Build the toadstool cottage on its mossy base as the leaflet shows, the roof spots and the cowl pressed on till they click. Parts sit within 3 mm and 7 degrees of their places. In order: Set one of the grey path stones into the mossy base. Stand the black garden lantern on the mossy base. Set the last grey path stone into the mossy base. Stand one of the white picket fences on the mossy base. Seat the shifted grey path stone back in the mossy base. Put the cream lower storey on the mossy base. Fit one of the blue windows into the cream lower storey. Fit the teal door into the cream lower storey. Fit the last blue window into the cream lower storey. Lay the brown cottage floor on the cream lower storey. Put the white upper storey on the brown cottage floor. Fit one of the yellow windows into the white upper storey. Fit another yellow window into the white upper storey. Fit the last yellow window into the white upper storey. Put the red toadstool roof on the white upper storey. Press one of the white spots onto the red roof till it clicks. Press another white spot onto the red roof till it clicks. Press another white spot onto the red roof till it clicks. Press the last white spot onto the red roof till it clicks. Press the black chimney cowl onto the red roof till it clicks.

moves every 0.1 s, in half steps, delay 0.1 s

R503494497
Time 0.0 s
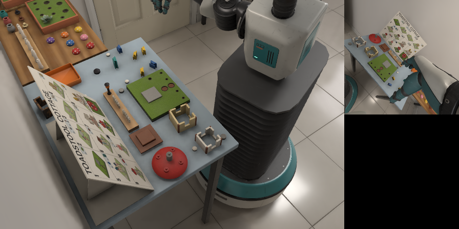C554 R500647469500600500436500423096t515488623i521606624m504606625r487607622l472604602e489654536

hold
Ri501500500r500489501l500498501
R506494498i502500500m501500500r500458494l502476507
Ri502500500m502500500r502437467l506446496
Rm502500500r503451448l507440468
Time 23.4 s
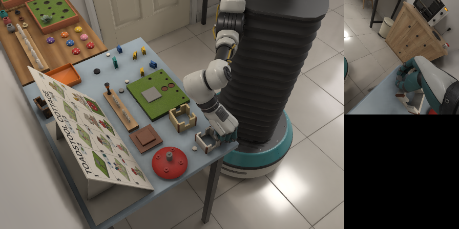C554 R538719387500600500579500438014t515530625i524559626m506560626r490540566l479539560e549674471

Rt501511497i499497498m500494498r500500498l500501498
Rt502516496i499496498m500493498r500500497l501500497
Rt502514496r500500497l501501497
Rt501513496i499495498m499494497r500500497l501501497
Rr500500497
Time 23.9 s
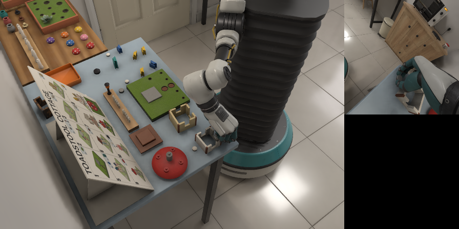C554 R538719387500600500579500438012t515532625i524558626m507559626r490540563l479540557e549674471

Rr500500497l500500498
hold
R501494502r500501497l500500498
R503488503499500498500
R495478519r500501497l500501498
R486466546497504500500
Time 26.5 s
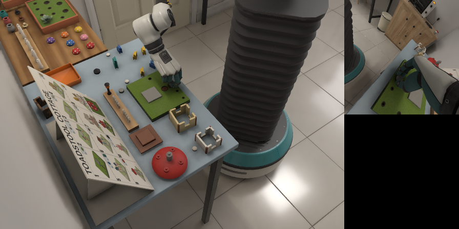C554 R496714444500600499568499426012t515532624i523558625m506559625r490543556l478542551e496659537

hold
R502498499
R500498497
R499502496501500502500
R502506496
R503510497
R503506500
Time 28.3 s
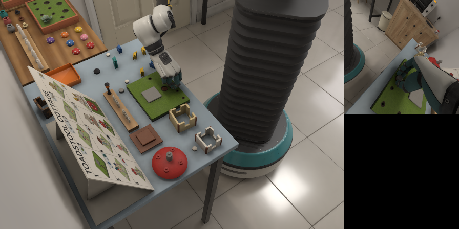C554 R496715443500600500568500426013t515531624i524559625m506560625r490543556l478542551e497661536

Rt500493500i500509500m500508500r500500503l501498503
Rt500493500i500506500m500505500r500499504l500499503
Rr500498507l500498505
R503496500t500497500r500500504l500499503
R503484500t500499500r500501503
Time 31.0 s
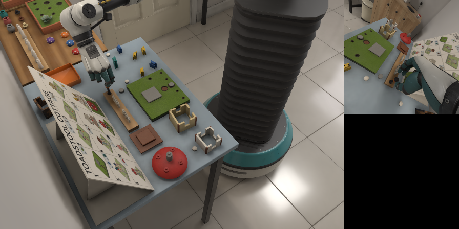C554 R438699435501600500554500416027t515525624i524568625m506568625r490540566l478539560e485648503

hold
hold
R503516497498500501500
R502534496t501505499i500498499m500497499r500500499l501500499
R500542497t501500500i500501500m501500500r500501500l501500500
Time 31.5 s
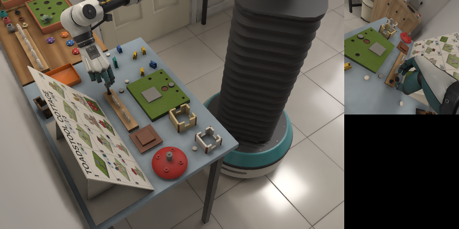C554 R438701435500600500554500416027t515526624i524567625m506568625r490540566l478539560e485648503

R500532500t500503500i500499500m500498500r500500499
R503518500t500507499i500497500m500497499r500501498l500500498
Rt501510497i499494499m500495498r500500497
Rt500497500i500500501m500501500r500500501l500500501
hold
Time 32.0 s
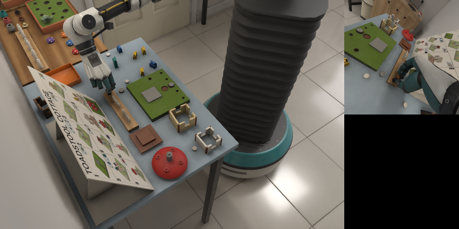C554 R438707435500600500554500416013t516535622i523563625m506563624r490540564l479540558e487649499

Rt499493502
Ri500501500m500501501
hold
hold
R504496505t500506500i500494500m500495500
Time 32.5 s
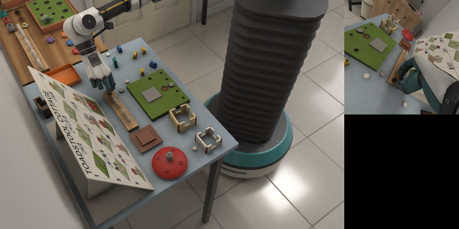C554 R438707435500600500554500416024t515527624i523566626m506566625r490540566l479539560e487649499

R502496506
Rt500505500i500493500m500494500
Rt500504500i500493500m500495500
Rt500504500i500493500m500495500
Rt500504500i500493499m500494500
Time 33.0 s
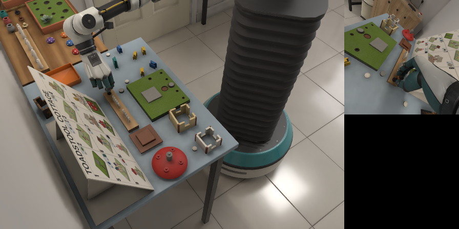C554 R438707435500600500554500416011t515533624i524558626m506560626r490540566l479539560e486649500

Rt500499500i500499499m500497500
Rt501507498i499496498m500498498l500500499
Rt502513496i499494498m500497497r500500497l500500497
Rl501500497
Rm499496498r500500497
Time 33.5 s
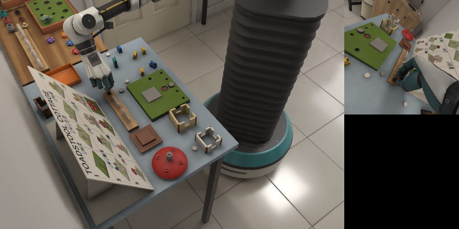C554 R438707435500600500554500416006t515535624i524555626m507557625r490540564l478540558e486649500

Rt501510497i498494498m499495498r500500497l501501498
Rl501500498
Rr500500497l500500498
Rr500500497l500500498
R504488502
R504476502t501511497r500501497l500501498
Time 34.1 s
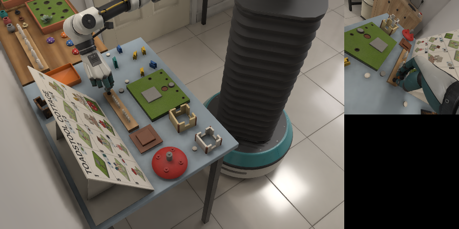C554 R438707435500600500554500416006t515535624i524554626m506557625r490540560l479540554e486649500

R505456503500500503500i498494498m500494498l500501498
R509434505500496503500t502512496
R526432512500488500500i498493497m500494497r500501499l500501499
R548450523500476500500
R567480533502468499500r499502499
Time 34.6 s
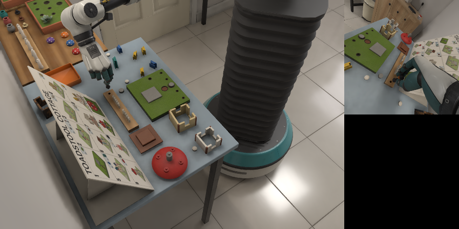C554 R439697436499600500557500418005t515535624i524554626m506557625r490541557l478541552e484647506

R575498537500462500500t502514495i498493497m500494497
R573506535499462498500i498492497m500493497
R574508532499462498500
R572508534502462499500
R572510534502462499500
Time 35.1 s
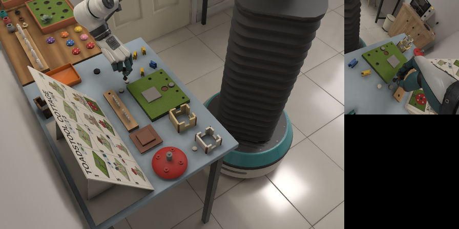C554 R454696443499600500576501435005t515535624i524554626m506557625r490543556l478542551e483646520

R569510533502464499500
R566508529499466498500
R557508525500470500500
R546510521500476500500
R530514514502484499500
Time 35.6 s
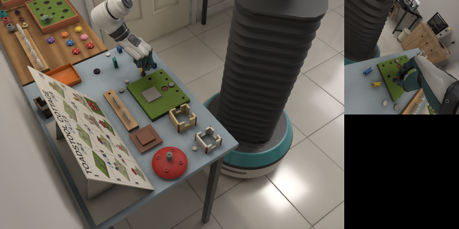C554 R471699451499600499593501463005t515535624i524554626m506557625r490543556l478542551e483646527

R515518506
R506516501
hold
hold
R503498500
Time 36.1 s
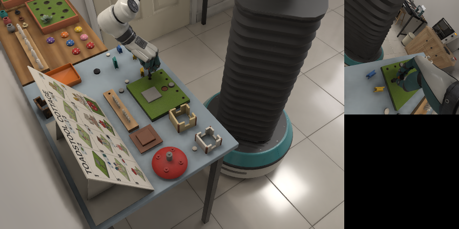C554 R475703453500600500595500470005t515535624i524554626m506557625r490543556l478542551e485648528

hold
hold
hold
R502496499
R500496497
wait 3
R501498502
hold
R501502502
